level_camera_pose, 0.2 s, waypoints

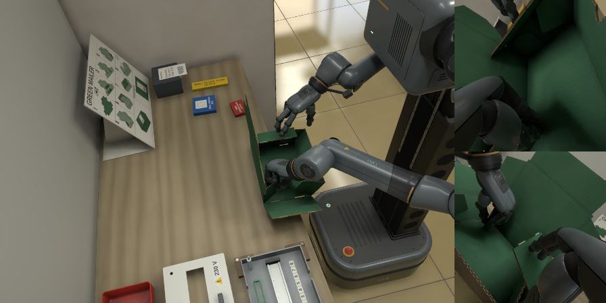R 118 878 830, -21 97 -11, -87 -23 -44, 96, tips 17 -10 122, 29 106 124, 6 104 124, -13 41 66. L 40 945 646, -26 95 -15, 56 2 -83, 0, tips 17 -39 123, 24 -53 126, 6 -51 123, -14 -43 56. Base. Camera 1776, -9 76 64, 99 12 0
R530720458479597489413477456096t500500500i500500500m500500500r500500500 L510736412474595485556502417000t500500500i500500500m500500500r500500500 B500500500

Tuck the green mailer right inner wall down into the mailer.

R530720457481598491412478458096t500499500i500499500m500501500 L511741411477596484556500417000t506466481i498523489m500513492
